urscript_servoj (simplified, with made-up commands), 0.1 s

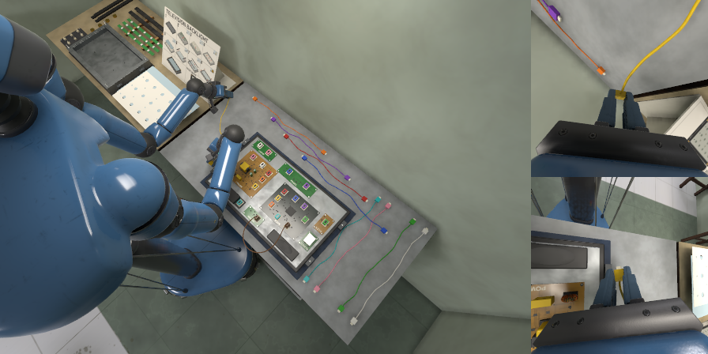R joints -31 7 95 35 -112 25, 323 64 103, -45 34 -82, -17 87 46, 17. L joints 10 7 92 9 -60 25, 616 282 97, 64 -2 -77, -46 79 -40, 17. Torso joints 749. Base. Camera 152 -516 1155, 24 31 -92, 71 -71 -6
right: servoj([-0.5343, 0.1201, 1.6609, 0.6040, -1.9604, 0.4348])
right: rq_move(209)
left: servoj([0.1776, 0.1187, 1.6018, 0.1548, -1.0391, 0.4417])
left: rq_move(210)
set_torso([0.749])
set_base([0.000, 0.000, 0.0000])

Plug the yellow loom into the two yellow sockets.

right: servoj([-0.3886, 0.0492, 1.8017, 0.6044, -1.9596, 0.1915])
right: rq_move(255)
left: servoj([0.1517, 0.1209, 1.6305, 0.1056, -1.1379, 0.6083])
left: rq_move(255)
set_base([0.000, 0.000, -0.0002])
